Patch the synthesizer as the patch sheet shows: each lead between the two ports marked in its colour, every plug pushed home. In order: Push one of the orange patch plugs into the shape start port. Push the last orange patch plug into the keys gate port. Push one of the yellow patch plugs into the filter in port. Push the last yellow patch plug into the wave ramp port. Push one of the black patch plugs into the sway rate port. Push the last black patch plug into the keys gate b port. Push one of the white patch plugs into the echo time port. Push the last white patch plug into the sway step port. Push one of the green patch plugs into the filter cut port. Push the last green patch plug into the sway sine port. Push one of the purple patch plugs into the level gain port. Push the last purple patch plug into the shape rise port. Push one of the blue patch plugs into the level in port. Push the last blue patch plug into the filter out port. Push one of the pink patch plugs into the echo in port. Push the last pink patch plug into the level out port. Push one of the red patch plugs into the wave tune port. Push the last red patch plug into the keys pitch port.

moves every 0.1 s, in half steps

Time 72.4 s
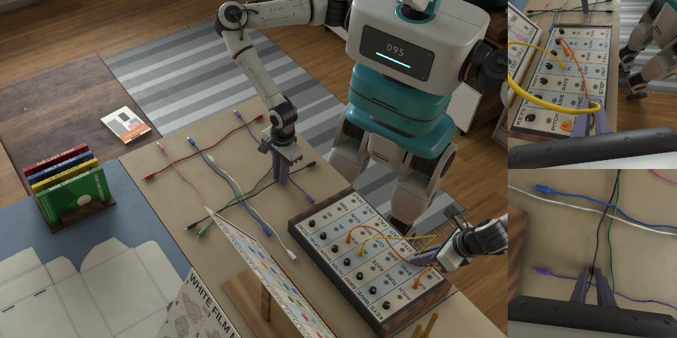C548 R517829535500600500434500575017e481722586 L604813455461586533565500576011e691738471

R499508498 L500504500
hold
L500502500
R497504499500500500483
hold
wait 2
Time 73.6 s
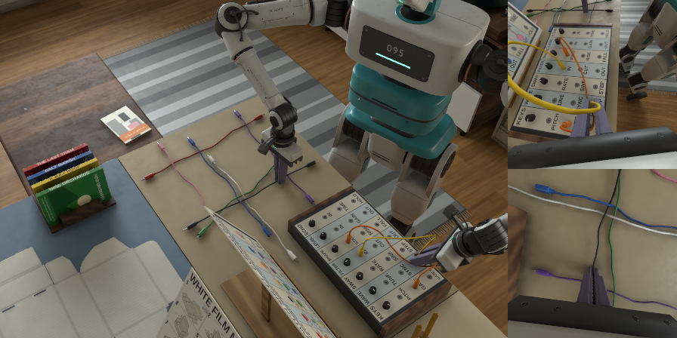C548 R517830535500600500434500575002e481722587 L604813455462586533565500576011e692738471

R500452500
R500430500
R500414500499500498500
R500406500496500497500
R500404500493502495500e498456550
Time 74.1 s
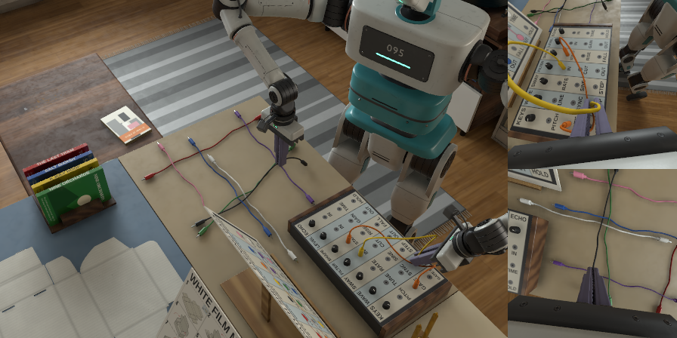C548 R517810535501600498434502575002e479712595 L604813455462586533565500576011e692738471

R501404502491502491500e499462558
R501404502488502488500e499474572
R501404502485502487500e499484580
R501402502481502485500e504494581
R499402503479502484500e508500581
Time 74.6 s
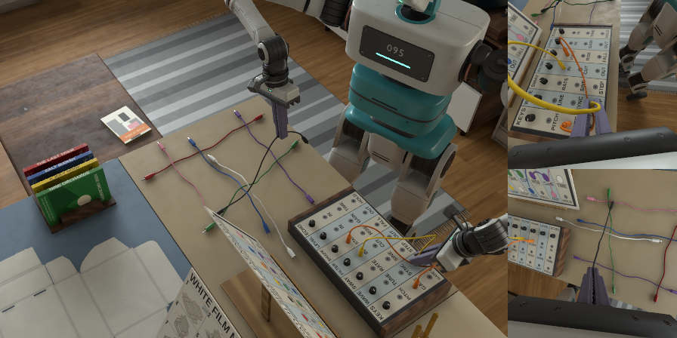C548 R517779536514597481438523575002e480706615 L604813455462586533565500576011e692738471

R499402503479502484500
R501402502478502482500
R500400500480502481500
R498400501481502483500
R499400503479502484500
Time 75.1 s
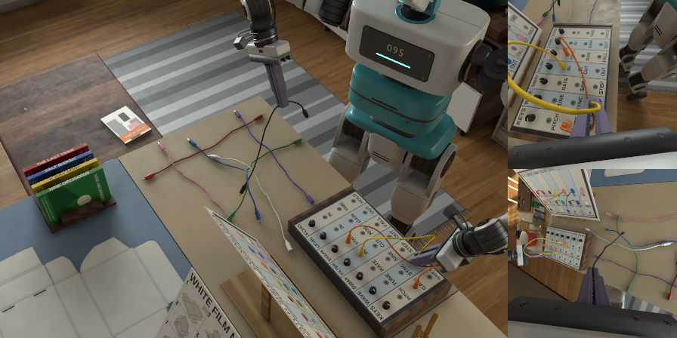C548 R517751536528588461445548568002e483709633 L604813455462586533565500576011e692738471

R499402503478504482500
R499410503481502483500
R498420501482502486500e510498522
R500444500488502490500
R500466500493500495500
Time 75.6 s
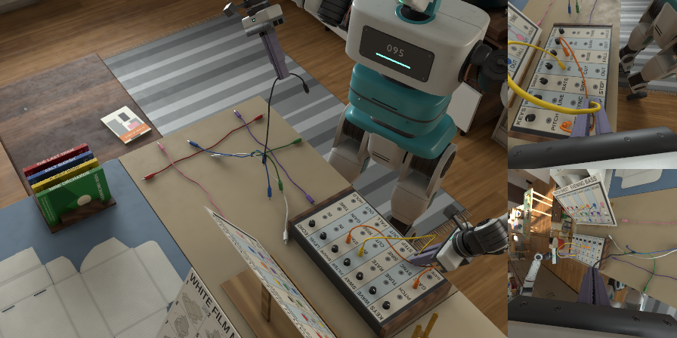C548 R517730537538576448454565560002e485710641 L604813455462586533565500576011e692738471

R500486500496500497500
hold
hold
hold
hold
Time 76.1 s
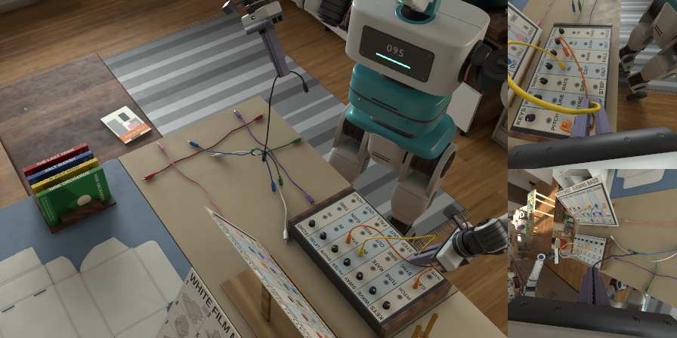C548 R517729537538575447454566560002e486710641 L604813455462586533565500576011e692738471

hold
hold
hold
hold
hold
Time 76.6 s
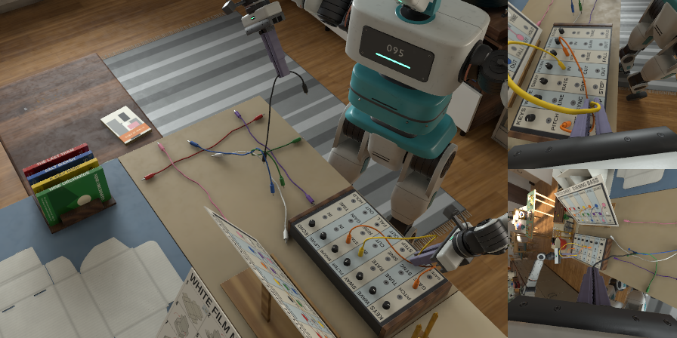C548 R517729537538575447454566560002e485710641 L604813455462586533565500576011e692738471

hold
hold
hold
hold
hold
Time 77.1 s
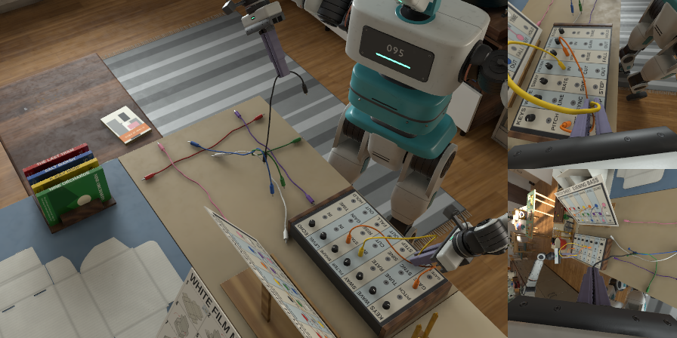C548 R517729537538575447454566560002e485710641 L604813455462586533565500576011e692738471

hold
hold
L500502500500500500510
L500502500500500500508
hold
hold
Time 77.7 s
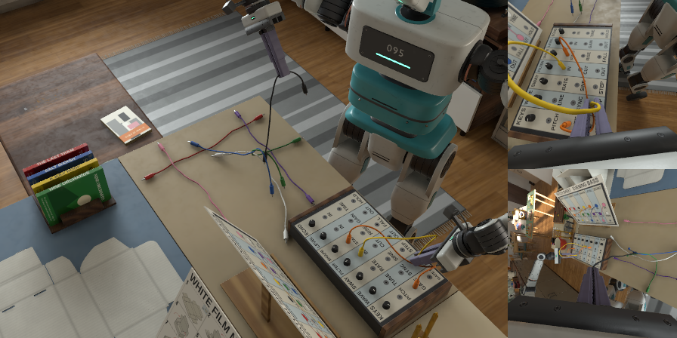C548 R517729537538575447454566560002e485710641 L604813455462586533565500576011e692738471

hold
hold
L499496498
L503484496
L505466496
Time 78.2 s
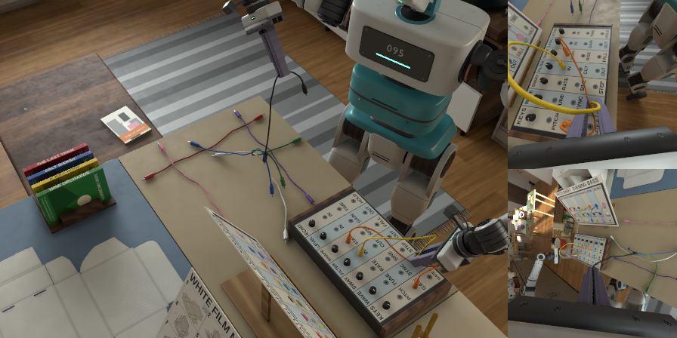C548 R517729537538575447454566560002e485710641 L604813455462586533565500576019e692737471

L508440494
L510418493
L506402495
L501396497
L498394501e495474494
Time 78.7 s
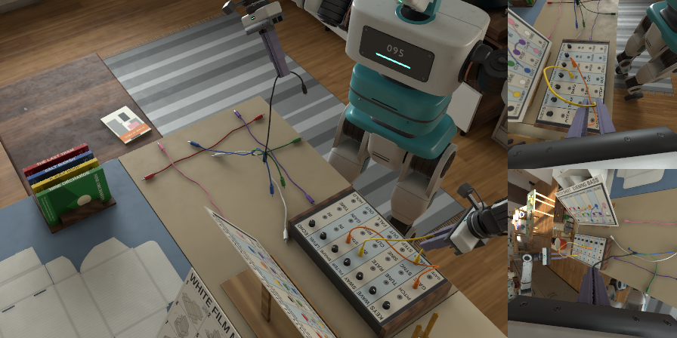C548 R517729537538575447454566560002e485710641 L606792453462587532565500576019e695732472

L500396500e495474494
L500396500e489480492
L496396500502500499526e480482485
L484398499e467478478
L468406493
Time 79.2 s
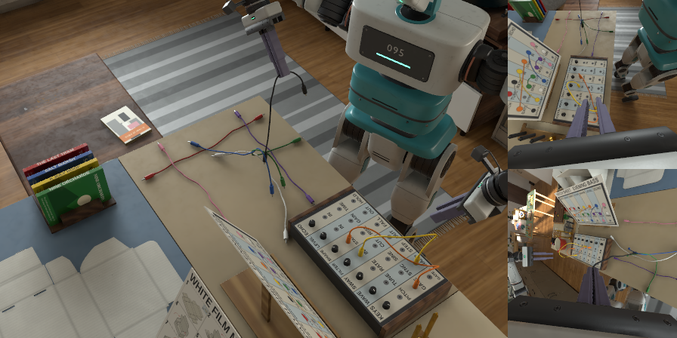C548 R517729537538575447454566560002e485710641 L605763453462587532564500576019e690725469

L442424486
L422442480
R499500498 L417454480
L427464482
L448476490
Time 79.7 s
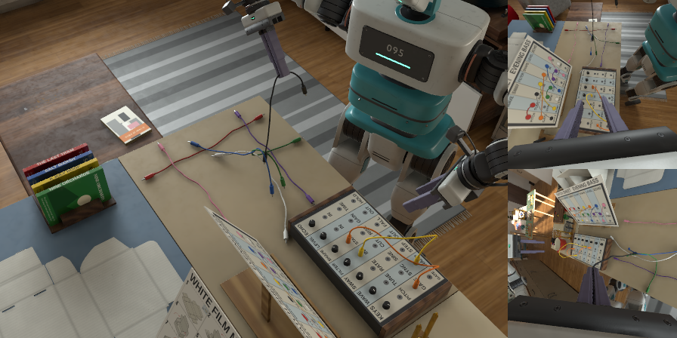C548 R517729537538576447454566560002e485710641 L585743448462587533565499576045e667719460

L471486494
L487494495
hold
L500500500
hold
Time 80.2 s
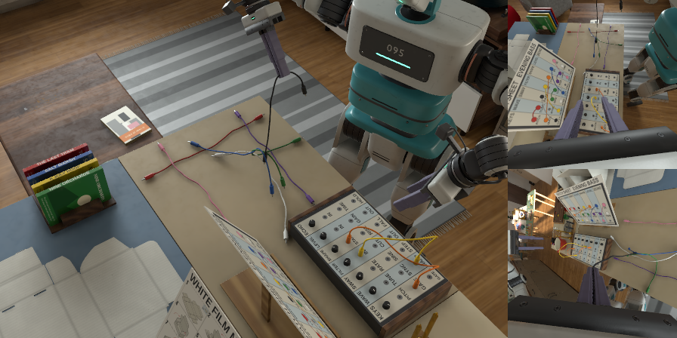C548 R517729537538575447454566560002e485710641 L581742447462587533565499576045e663718460

R498502501
R497506504
R496516506
R493528512
R490538516
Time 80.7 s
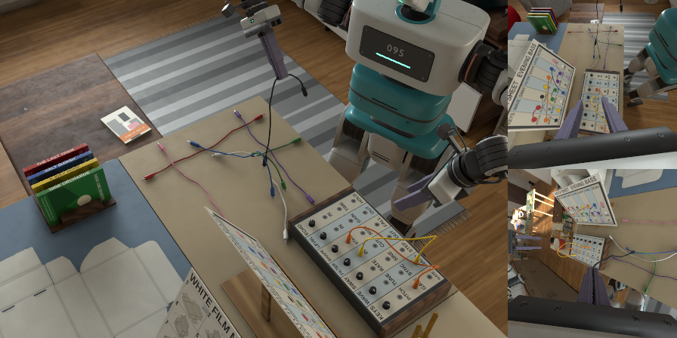C548 R516732538538575447454566560002e486713643 L581742447462587533565500576045e663718460

R488546517
R489552514
R495552507
R500550500
R505546496
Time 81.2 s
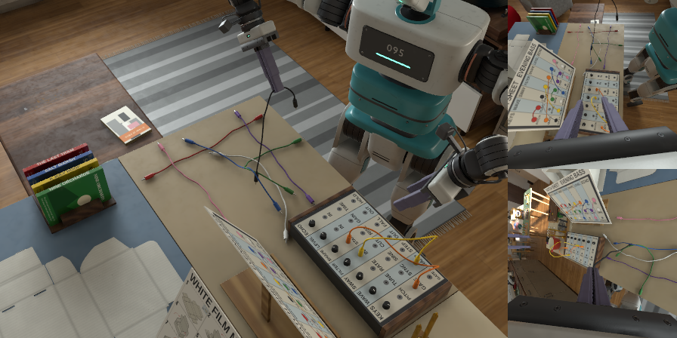C548 R514747541538575447454566560002e488719649 L581742447462587533565500576045e663718460

R504536494
R503524496
R502514499
R502506499
hold
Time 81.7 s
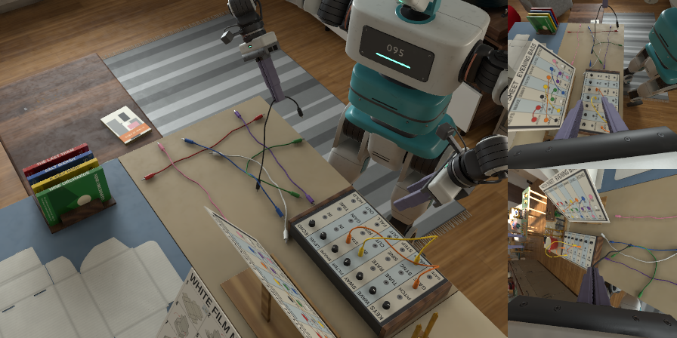C548 R515753540538575447454566560002e489720649 L581742447462587533565500576045e663718460

hold
hold
hold
hold
hold
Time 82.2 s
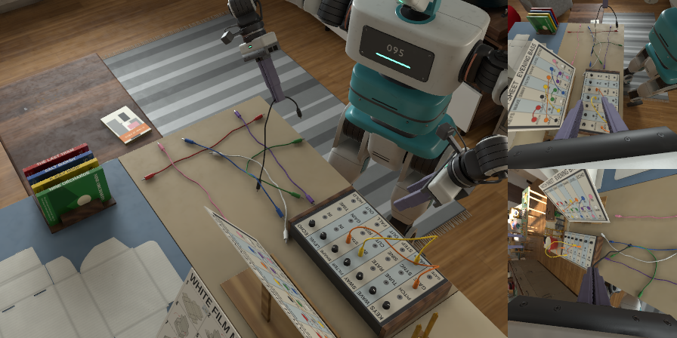C548 R515753540538575447454566560002e489720649 L581742447462587533565500576045e663718460

hold
hold
R504500494
R510500484
R519502471
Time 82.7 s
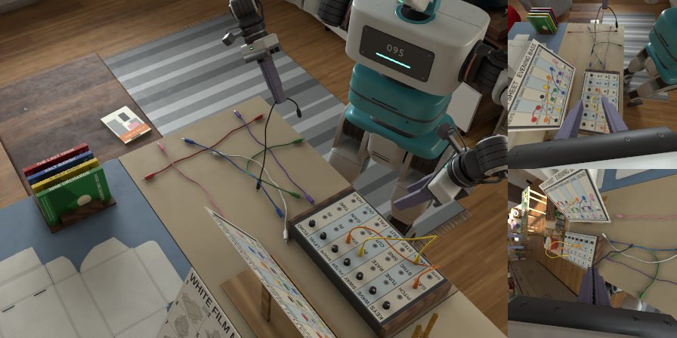C548 R516753539538576447454566560002e488720648 L581742447462587533565500576045e663718460

R528504457
R535504449
R539504443e479466443
R540504441e483460437
R539502443
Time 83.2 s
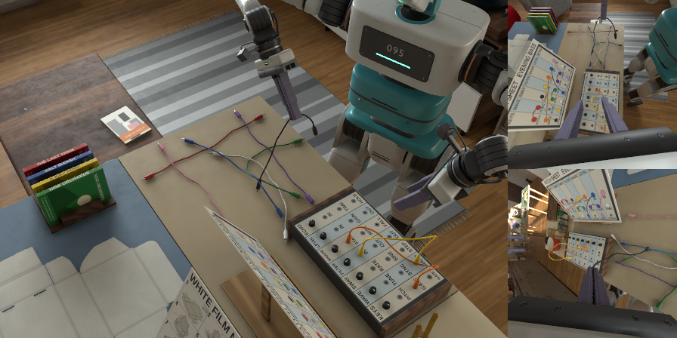C548 R527755523538576447454565560002e482711633 L581742447462587533565500576045e663718460

R536502447
R531502454
R523502469
R514500482
R505500491
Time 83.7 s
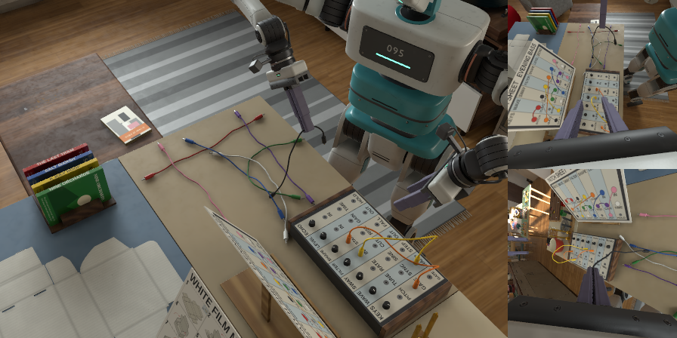C548 R533755513538576447454566560002e480705620 L581742447462587533565500576045e663718460

hold
hold
hold
hold
hold
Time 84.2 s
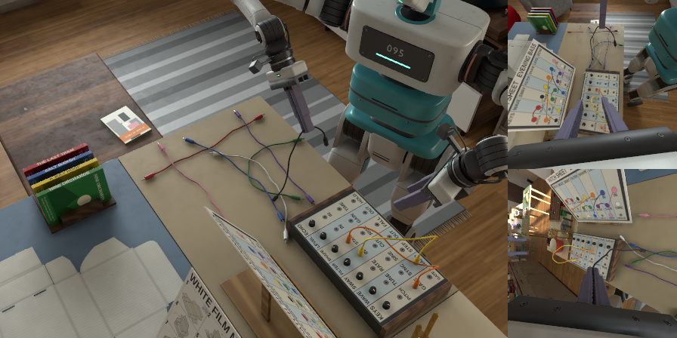C548 R533755513538575447454566560002e480705619 L581742447462587533565500576045e663718460

hold
hold
hold
hold
hold
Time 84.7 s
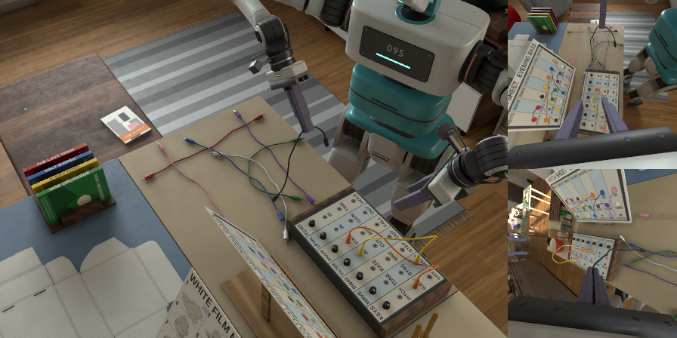C548 R533755513538575447454566560002e480705619 L581742447462587533565500576045e663718460

hold
hold
hold
hold
hold
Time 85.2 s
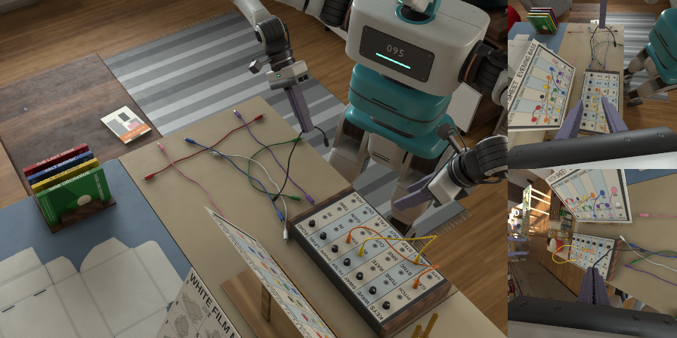C548 R533755513538575447454566560002e480705620 L581742447462587533565500576045e663718460

hold
hold
hold
hold
hold
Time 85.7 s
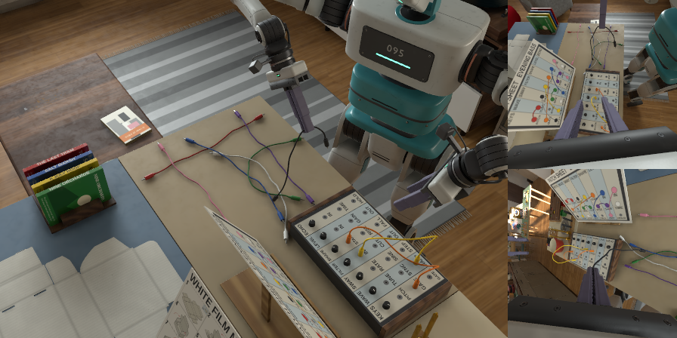C548 R533755513538575447454566560002e480705620 L581742447462587533565500576045e663718460

hold
hold
hold
hold
hold
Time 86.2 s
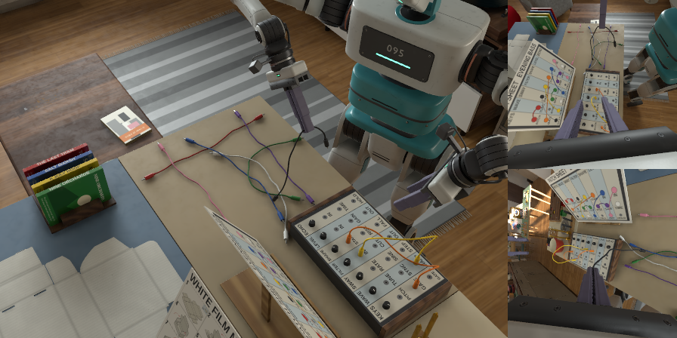C548 R533755513538575447454566560002e480705620 L581742447462587533565500576045e663718460

hold
hold
hold
R500492500
R500484500499500498500
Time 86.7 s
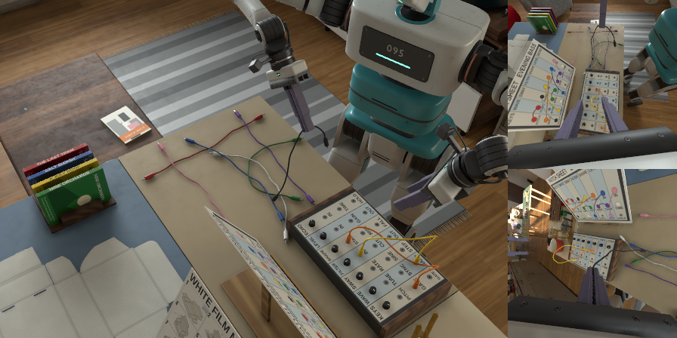C548 R533754513538575447454566560002e480705620 L581742447462587533565500576045e663718460

R500470500496500497500
R500456500496500497500
R500444500496500497500e504484509
R502438499494500496500
R502430499493502495500
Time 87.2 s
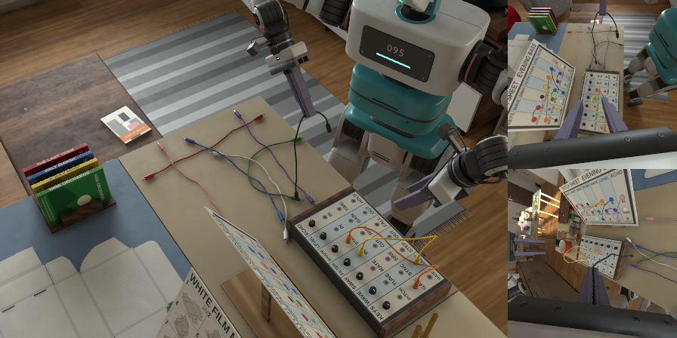C548 R533742513540572444456569557002e481703622 L581742447462587533565500576045e663718460

R500422500493502495500
R501412497492500493500
R506406495492500493500e508476498
R512404488490500494500e509468491
R517404481490502494500e509468482
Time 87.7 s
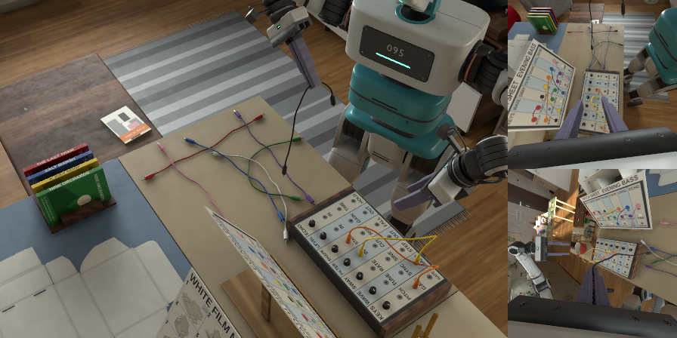C548 R535714511544564437461577551002e483697621 L581741447462587533565500576045e663718460

R524410473492502493500e509466473
R533418466490500494500e510466466
R540428458490500494500e512464461
R545438451490502494500e517462456
R552448446492502493500e518464451
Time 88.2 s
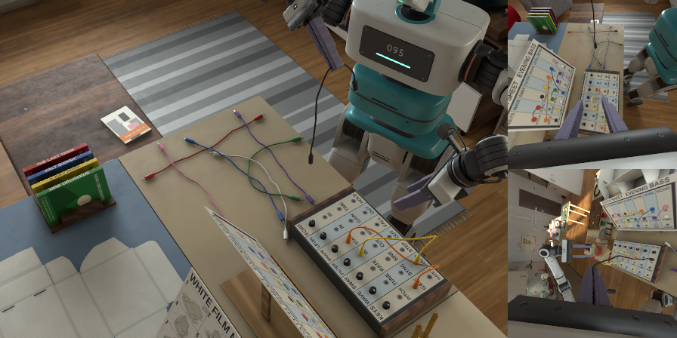C548 R546694500547557432467582546002e487687611 L581742447462587533565500576045e663718460

R556456442492502493500e522464445
R560462435493500495500e527464442
R564468431493500495500
R567476427493502495500
R567482427494502496500
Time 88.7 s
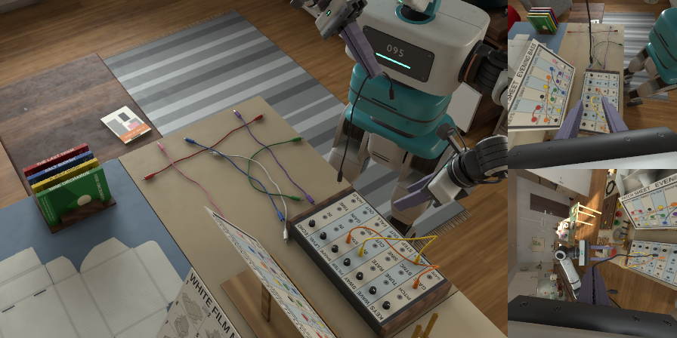C548 R563685481549551429471586542002e495677593 L581742447462587533565500576045e663718460

R567488432494500496500
R562490436494500496500e544478443
R553492443
R543494455495502498500
R534494464
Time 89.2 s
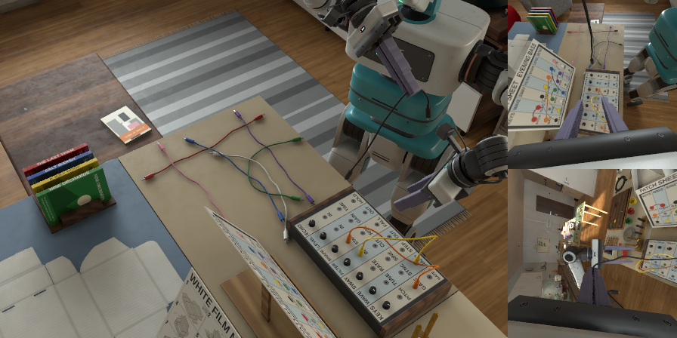C548 R579683466550547427473588539002e507672578 L581742447462587533565500576045e663718460

R527494469496500497500
R524496475
R519498480
R514498487
R507498492
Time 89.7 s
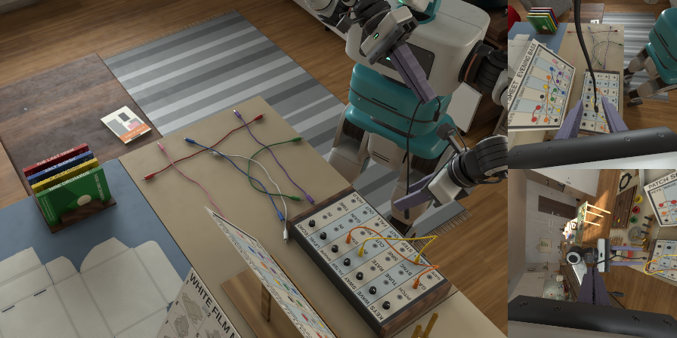C548 R584682460550546427474589538002e512671571 L581742447462587533565500576045e663718460

hold
hold
hold
hold
hold
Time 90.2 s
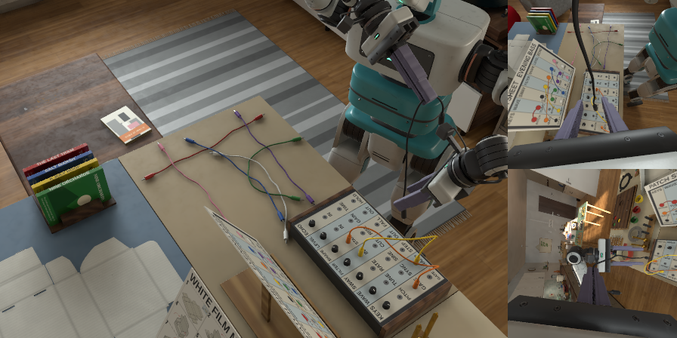C548 R584682460551546427474589538002e512671571 L581742447462587533565500576045e663718460

hold
hold
hold
hold
hold
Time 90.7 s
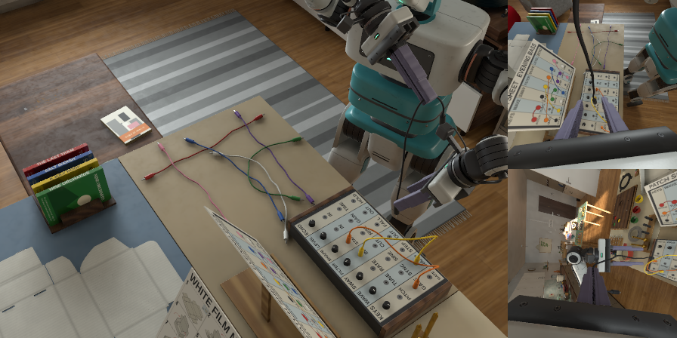C548 R584682460551546427474589538002e512671571 L581742447462587533565500576045e663718460

hold
hold
hold
hold
hold
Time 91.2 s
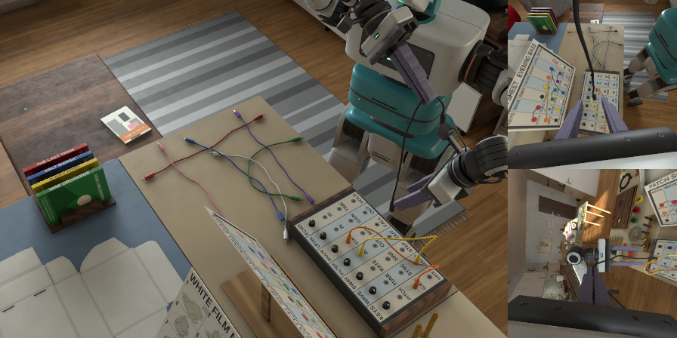C548 R584682460551546427474589538002e512671571 L581742447462587533565500576045e663718460

hold
hold
hold
hold
hold
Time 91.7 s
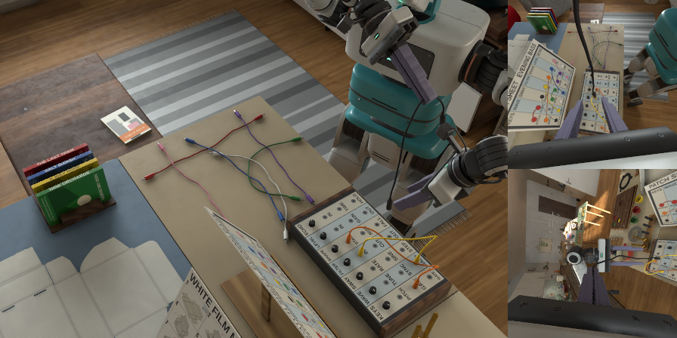C548 R584682460551546427474589538002e512671571 L581742447462587533565500576045e663718460

hold
hold
hold
hold
hold
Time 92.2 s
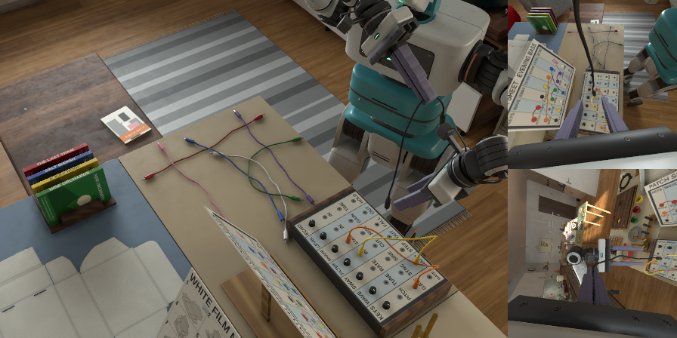C548 R584682460551546427474589538002e512671571 L581742447462587533565500576045e663718460

hold
hold
hold
hold
hold
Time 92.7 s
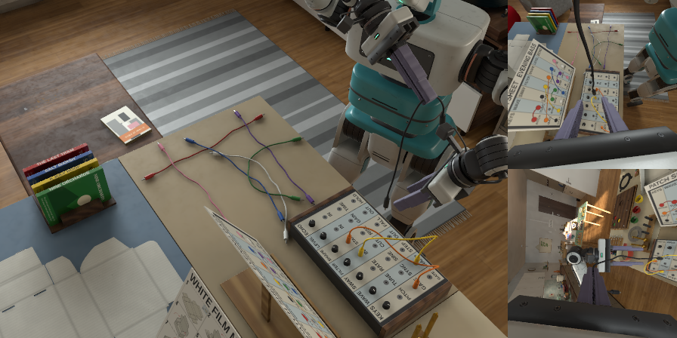C548 R584682460551546427474589538002e512671571 L581742447462587533565500576045e663718460

hold
hold
hold
hold
hold
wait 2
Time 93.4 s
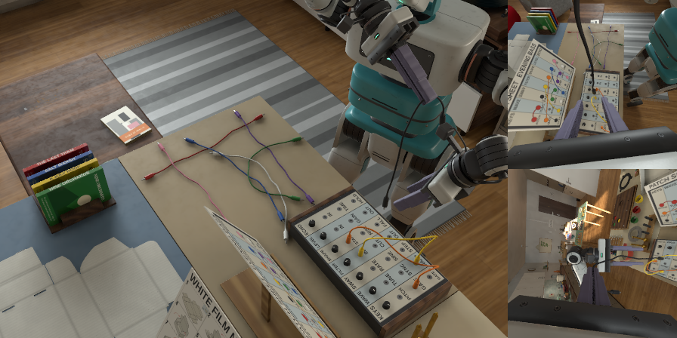C548 R584682460551546427474589538002e512671571 L581742447462587533565500576045e663718460

hold
hold
L497506504
L495514507499500498500
L492524515498500496500e502502499
L485534520498500496489e504506500
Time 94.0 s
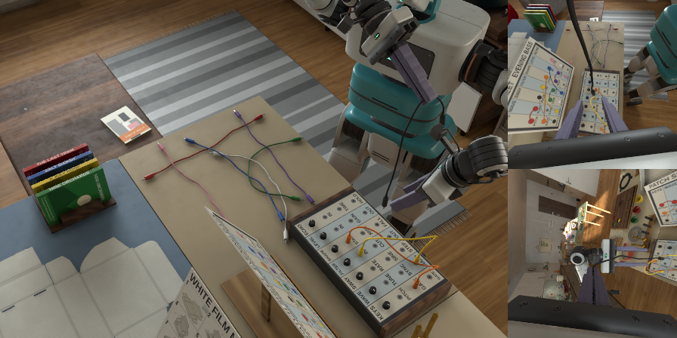C548 R584682460551546427474589538002e512671571 L579745450464587532565499576045e664719460

L481540525498500496500
L477538527498500496500
L477528522
L482522518
L487514511
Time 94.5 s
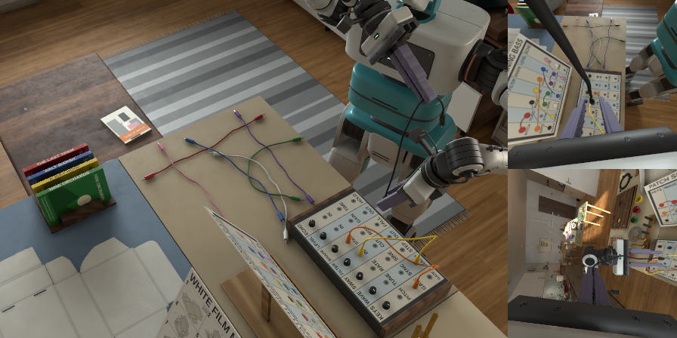C548 R584682460551546427474589538002e512671571 L574754455465589531565499576034e663722459

L494508505
hold
L498500501
L500500500500500500466
L500500500
hold
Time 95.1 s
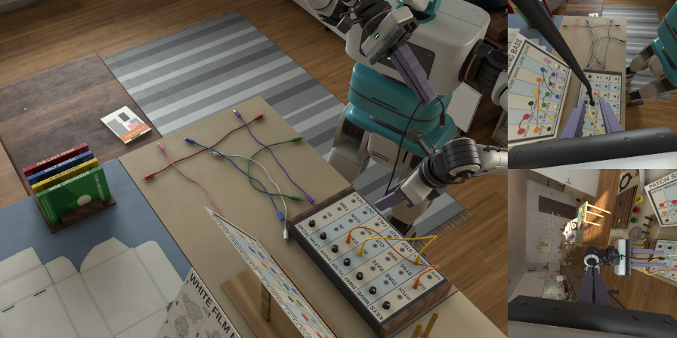C548 R584682460551546427474589538002e512671571 L573755456465589531565499576034e662723459

hold
hold
hold
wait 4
R500510500
R500524500
